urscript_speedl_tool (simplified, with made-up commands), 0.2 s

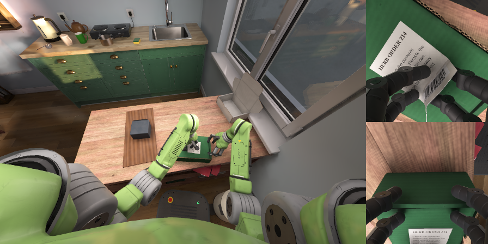R 176 708 302, -35 94 4, -6 2 -100, 60, tips 19 -38 146, 18 38 147, -18 38 147, -18 -37 147. L 36 699 312, 5 100 2, -88 5 -48, 16, tips 18 28 144, 18 -4 141, -18 -17 146, -18 6 143. Base. Camera 1572, 0 82 57, 100 0 0

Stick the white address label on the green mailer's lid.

right: speedl(in_tool([0.001, -0.002, 0.001, 0.00, 0.00, 0.00]), a=5)
right: rq_move(134)
right: set_thumb([0.000, 0.000, 0.000])
right: set_index([0.000, 0.000, 0.000])
right: set_middle([0.000, 0.000, 0.000])
right: set_ring([0.000, 0.000, 0.000])
left: speedl(in_tool([0.005, 0.008, 0.012, -0.18, -0.07, -0.03]), a=5)
left: rq_move(96)
left: set_thumb([-0.001, 0.102, -0.005])
left: set_index([0.000, -0.096, 0.012])
left: set_middle([0.000, -0.057, 0.002])
left: set_ring([0.000, 0.118, -0.008])
set_base([0.000, 0.000, 0.00])
